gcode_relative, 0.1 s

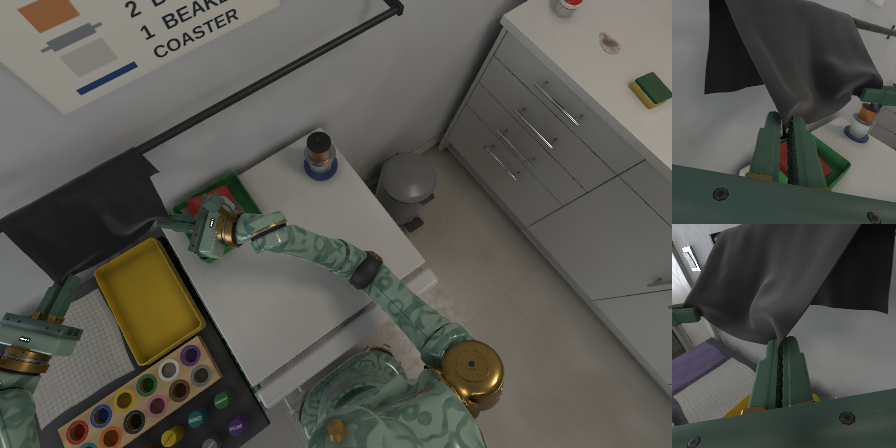R 669 70 1144, 68 72 -12, 73 -69 0, 2. L 668 268 1148, 68 -73 -10, -73 -68 1, 8. Base. Camera 307 -72 1795, 25 -18 -95, -58 -82 0

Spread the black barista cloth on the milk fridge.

T1 G91 G1 X0.0 Y0.0 Z0.0 A0.0 B0.0 C0.0 S0.0
T2 G91 G1 X0.0 Y0.0 Z0.0 A0.0 B0.0 C0.0 S6.6
